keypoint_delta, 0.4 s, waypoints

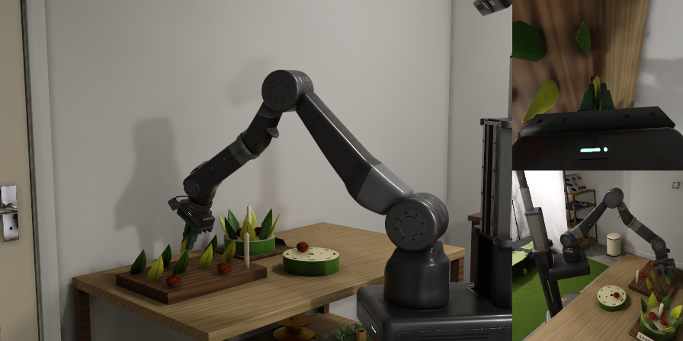R -201 447 1875, -29 91 30, -63 -42 65, 10. Base. Camera 533, 0 13 99, 100 1 0

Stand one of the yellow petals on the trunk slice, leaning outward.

R543427506494498500492502486 B500500500
